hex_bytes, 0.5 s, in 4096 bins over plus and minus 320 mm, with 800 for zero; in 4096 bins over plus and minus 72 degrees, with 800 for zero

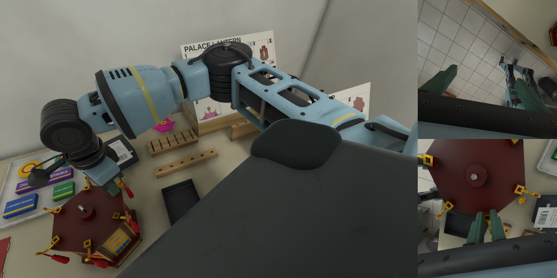R -242 426 238, -1 100 -1, -82 0 58, 13. L -434 247 -215, -1 100 0, 71 0 71, 110. Base. Head -45 46. Camera 1394, 0 72 69, 100 0 0

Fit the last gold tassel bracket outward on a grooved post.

800801848800800800EB6800800800800800800000800800800800800
